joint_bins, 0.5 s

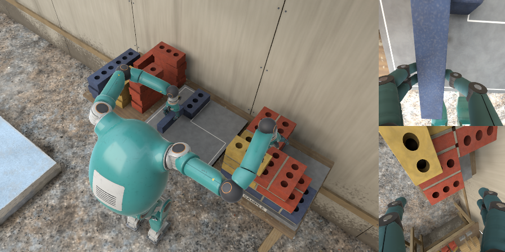R joints 101 134 -60 105 -78 97 -155, 309 -596 466, 26 -26 -93, 85 -39 35, 126, tips 0 -75 146, 12 74 147, -12 74 147. L joints 100 44 -82 105 -94 80 -14, 442 44 141, 0 0 -100, -12 -99 0, 40, tips 0 11 147, 12 -46 146, -12 -46 147. Torso joints 435. Base. Camera -587 -616 1704, 53 28 -80, 51 -86 4

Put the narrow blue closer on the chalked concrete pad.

128 128 128 128 128 128 128 255 128 128 128 128 128 128 128 128 128 116 121 120 121 113 118 127 51 128 128 128 128 128 128 128 128 128 128 128 128 128
